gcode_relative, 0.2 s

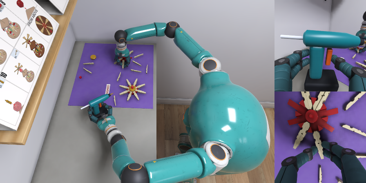R 590 -370 22, 1 -1 -100, -100 0 -1, 9, tips 0 -14 145, 12 11 147, -12 13 147. L 630 28 115, 67 -74 -8, -74 -67 -1, 46, tips 0 32 146, 12 -31 147, -12 -31 147. Base. Camera 311 537 1067, 11 -56 -82, -98 -19 -1

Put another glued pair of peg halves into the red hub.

T1 G91 G1 X0.8 Y-8.5 Z0.7 A0.0 B0.0 C0.0 S0.5
T2 G91 G1 X0.0 Y0.0 Z0.0 A0.0 B0.0 C0.0 S30.9
